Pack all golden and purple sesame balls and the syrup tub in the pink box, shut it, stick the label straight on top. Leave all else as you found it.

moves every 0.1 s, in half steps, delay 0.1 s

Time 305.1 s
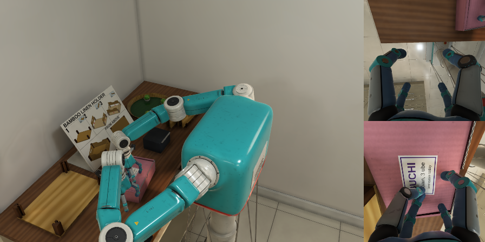C537 R434796533510599497547492412045t500493623i548500624m500551623r494500623e489725571 L440753461502600507465494594090t500552623i551500623m500448623r449500623e451713387

hold
Ri501500500
R505506502t500492500i498500499m500495500r490500500
R505498502t500490500i490500499m500487500r489500499
R502488504i489500499m500487500r490500500
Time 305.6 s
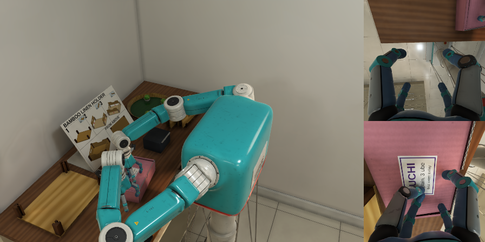C537 R434796533510599497547492412045t500490622i549500624m500548623r491500622e489725571 L440753461503600507465494594090t500552623i551500623m500448623r449500623e451713387

R494484507505500506500i488500500m500488500
R491488510509498509500i488500500m500488500e497480508
R489496516506500508500i488500500m500488500
R488506518i488500500m500488500
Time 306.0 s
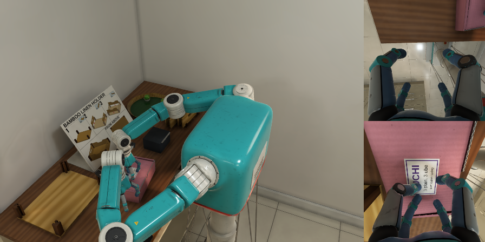C537 R432794536506600501548498412037t500483623i535500623m500533623r483500623e488723573 L440753461503600507465494594090t500552623i551500623m500448623r449500623e451713387

R492514512i488500500m500488500
R499518503i488500500m500489500
R501512497t500503499i497500499m500498499r504500499
R504510498t500506498i494500497m500494497r509500497
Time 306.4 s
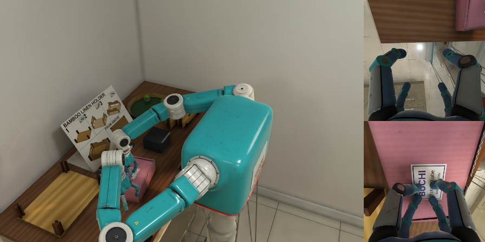C537 R431796538505600501547498412023t500484622i521500623m500520623r484500622e489723573 L440752461502600507465494594090t500552623i551500623m500448623r449500623e451713387

R504500498t500509496i490500494m500490494r513500494
R505490502
R510486522496500500500m500494497
R516492541490500502500t500491504i504500505m500505505r489500505
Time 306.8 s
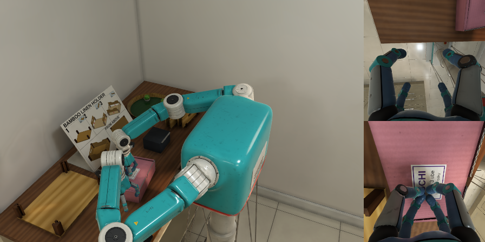C537 R431796538505600500547498412007t500491619i513500618m500511618r494500618e489723573 L440753461503600507465494594090t500552623i551500623m500448623r449500623e451713387

R512508536t500491504
R504516514
hold
Rt500496502r496500501
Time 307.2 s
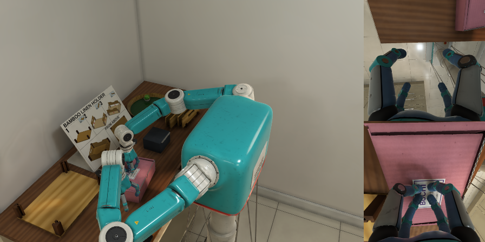C537 R433796544504600497547495412018t500486621i517500623m500517623r486500622e490723583 L440752461502600507465494594090t500552623i551500623m500448623r449500623e451713387

R503500497t500496502
R505492496498498501500r496500502
R516490493502500510500t500496502
R527494492506500517500t500497502r500500501
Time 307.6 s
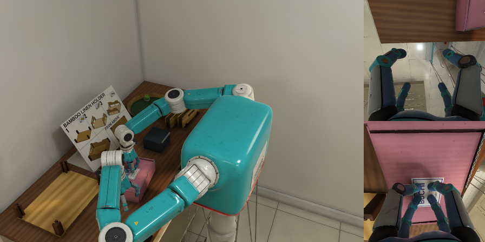C537 R433796543503600496548495412021t500482623i517500623m500517623r482500623e490723584 L440753461503600507465494594090t500552623i551500623m500448623r449500623e451713387

R524506494504500514500t500501500r501500500
R510514498r501500499
hold
hold
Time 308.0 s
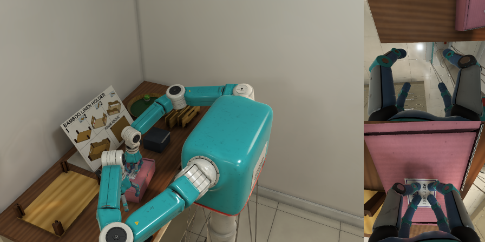C537 R436796543495600499547502412022t500482623i517500623m500517623r483500623e491721590 L440752461502600507465494594090t500552623i551500623m500448623r449500623e451713387

R503500497
R501492493e498490495
R495490474505500498500m500501500
R489494455509500496500
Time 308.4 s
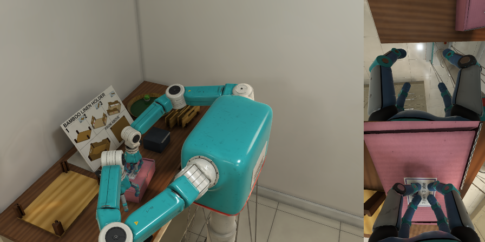C537 R436796542495600499547502412021t500483623i517500623m500517623r483500623e491720590 L440752461503600507465494594090t500552623i551500623m500448623r449500623e451713387

R493506464507500497500
R496514486
R501510502
hold
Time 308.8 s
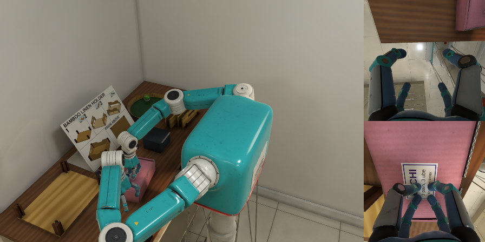C537 R435796536497600504548505412021t500483623i517500623m500517623r483500623e489721580 L440752461502600507465494594090t500552623i551500623m500448623r449500623e451713387

R501498502
R501488502m500500501r500500501
R501470502
R502454499
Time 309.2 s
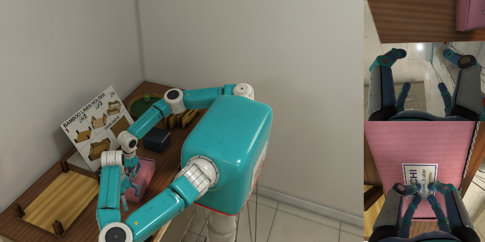C537 R435795536497600504548505412022t500483623i518500623m500518623r482500623e489721580 L440753461503600507465494594090t500552623i551500623m500448623r449500623e451713387

R509440496
R515436495
R512454497
hold
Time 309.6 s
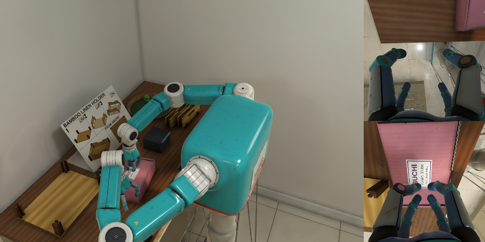C537 R436783536497600504547505412021t500483623i518500623m500517624r483500624e489714583 L440753461503600507465494594090t500552623i551500623m500448623r449500623e451713387

hold
R500498500
R503494503t500496500i503500500m500503500r496500500
R518478505t500488500i512500500m500512500r488500500e505480520
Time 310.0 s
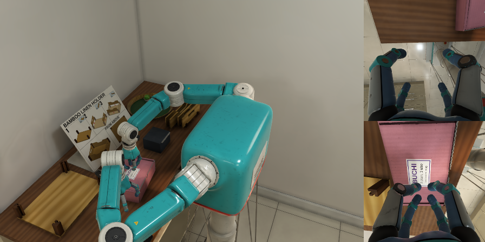C537 R437783536497600504547505412022t500483623i518500623m500517624r483500624e489713584 L440753461503600507465494594090t500552623i551500623m500448623r449500623e451713387

R534460511t500480500i520500500m500520500r480500500e508462538
R549442517t500476500i525500500m500525500r475500500
R559432520t500477499i525500499m500525499r476500499
R560428521i517500499m500517499r483500499
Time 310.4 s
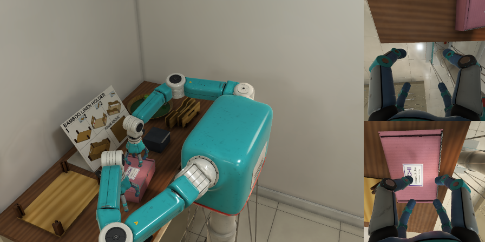C537 R444774539497600504547505412066t500459624i539500624m500539624r461500624e490706591 L440753461503600507465494594090t500552623i551500623m500448623r449500623e451713387

R557434520
R547446516
R536458512
R520476506
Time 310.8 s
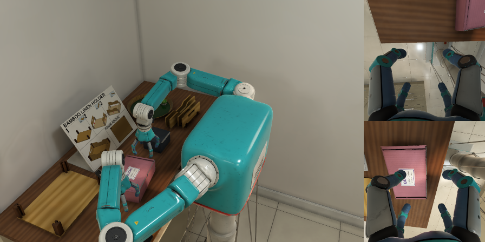C537 R455761543497600504547505412089t500448623i551500623m500551623r449500623e495697601 L440752461503600507465494594090t500552623i551500623m500448623r449500623e451713387

R507490501
hold
hold
hold
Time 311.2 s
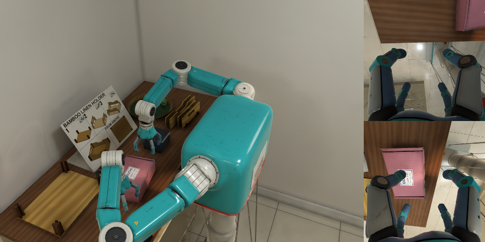C537 R457759543497600503547504412090t500448623i552500623m500551623r448500623e496696603 L440753461503600507465494594090t500552623i551500623m500448623r449500623e451713387

hold
hold
hold
hold
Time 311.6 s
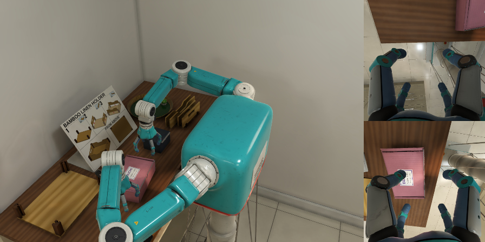C537 R457759543497600503547504412090t500448623i552500623m500551623r448500623e496696603 L440753461503600507465494594090t500552623i551500623m500448623r449500623e451713387

hold
hold
hold
hold
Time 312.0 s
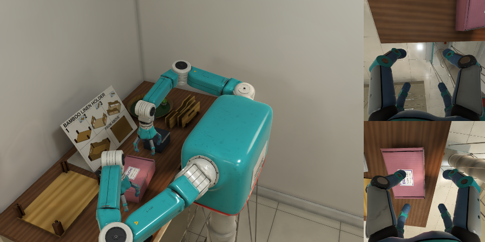C537 R457759543497600503547504412090t500448623i552500623m500551623r448500623e496696603 L440753461503600507465494594090t500552623i551500623m500448623r449500623e451713387

done
